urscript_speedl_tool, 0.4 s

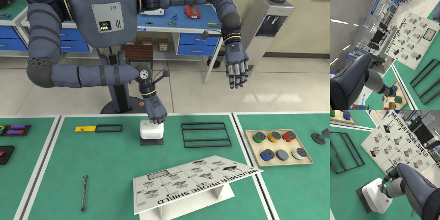R 17 590 376, 0 100 0, 56 0 -83, 0, tips 15 35 124, 16 55 125, 7 45 63, -10 42 56, -22 41 51. L 302 416 477, 28 90 -33, 15 30 94, 92, tips 15 6 124, 21 -101 125, 4 -100 126, -12 -101 122, -27 -97 106. Camera 763, 6 80 59, 100 -8 0

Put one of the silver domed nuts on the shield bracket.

speedl(in_tool([-0.001, 0.005, 0.021, 0.00, 0.00, 0.00]), a=5) # right
rq_move(255) # right
set_thumb([0.000, 0.000, 0.000]) # right
set_index([0.000, 0.000, 0.000]) # right
set_middle([0.000, 0.000, 0.000]) # right
set_ring([0.000, 0.000, 0.000]) # right
set_little([0.000, 0.000, 0.000]) # right
speedl(in_tool([0.000, 0.000, 0.000, 0.00, 0.00, 0.00]), a=5) # left
rq_move(13) # left
set_thumb([0.000, 0.000, 0.000]) # left
set_index([0.000, 0.000, 0.000]) # left
set_middle([0.000, 0.000, 0.000]) # left
set_ring([0.000, 0.000, 0.000]) # left
set_little([0.000, 0.000, 0.000]) # left
